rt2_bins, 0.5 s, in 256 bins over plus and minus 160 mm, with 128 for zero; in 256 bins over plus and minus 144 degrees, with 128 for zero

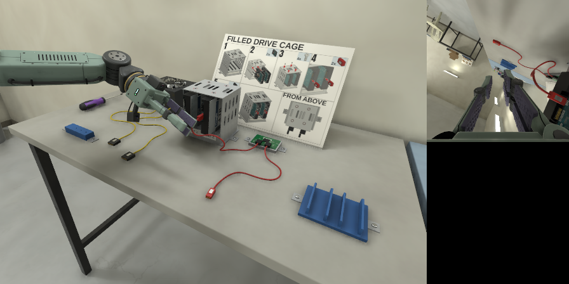R 630 -79 119, -22 -91 -35, 90 -5 -44, 22. Base. Camera 202 -330 368, 80 32 -51, 40 -92 4

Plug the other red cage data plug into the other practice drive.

0 107 99 123 144 99 101 208 128 128 128
